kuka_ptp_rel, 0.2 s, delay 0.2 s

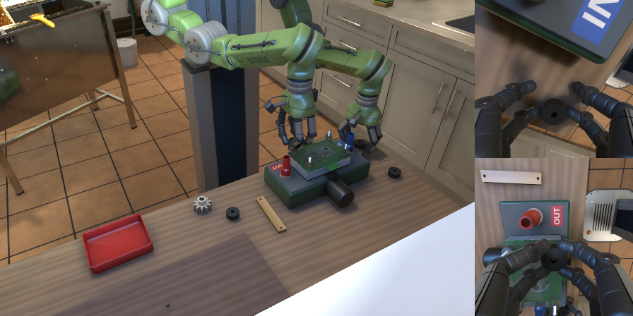R joints -21 -24 87 46 127 138 -32, 453 -53 994, 0 0 -100, -100 -1 0, 7, tips 19 -11 146, 18 12 145, -18 12 145, -18 -12 145. L joints 0 -25 55 71 45 -126 69, 432 196 878, 0 0 -100, -91 -41 0, 44, tips 18 30 147, 18 -30 147, -18 -23 145, -18 24 146. Torso joints 798. Base. Camera 1087 -517 1548, -71 34 -61, 45 89 -3

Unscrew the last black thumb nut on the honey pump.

R: PTP_REL {A1 0.11, A2 -0.11, A3 0.05, A4 0.12, A5 -0.13, A6 0.09, A7 -23.32}
R: GRIP(0.0)
L: PTP_REL {A1 0.00, A2 -0.07, A3 0.03, A4 0.06, A5 0.01, A6 -0.02, A7 0.01}
L: SET_middle({middle_x 0.0, middle_y -2.6, middle_z 0.2})
L: SET_ring({ring_x 0.0, ring_y 4.5, ring_z 1.0})
